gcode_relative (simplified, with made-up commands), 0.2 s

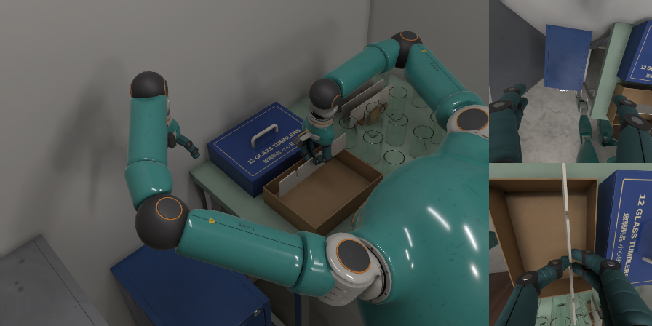R 410 -97 929, 13 -1 -99, 99 -7 13, 0, tips 0 -8 145, 12 6 146, -12 7 146. L 540 254 1075, 0 0 -100, 0 -100 0, 126, tips 0 75 145, 12 -74 147, -12 -74 147. Base. Camera -235 689 1968, 53 -45 -72, -70 -70 -8

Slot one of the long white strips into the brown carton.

T1 G91 G1 X0.3 Y-0.1 Z-3.3 A0.2 B1.1 C0.0 S0.4
